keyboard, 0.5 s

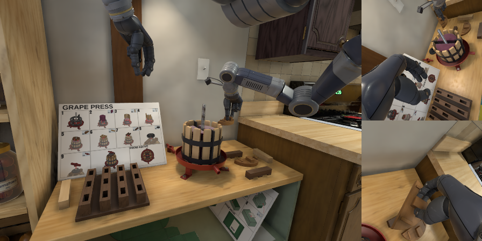R 242 174 835, 0 100 0, 51 0 86, 19, tips 15 32 124, 23 65 125, 6 65 125, -10 41 57, -22 41 52. L -113 -19 515, 0 100 0, -39 0 -92, 22, tips 15 -28 125, 24 -65 125, 7 -65 126, -10 -40 66, -22 -39 60. Base. Camera 383, 1 23 97, 100 -4 0

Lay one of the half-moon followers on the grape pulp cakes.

R> a28 r37 s38 q21 x15 thumb -1 0 0 little 0 1 -1
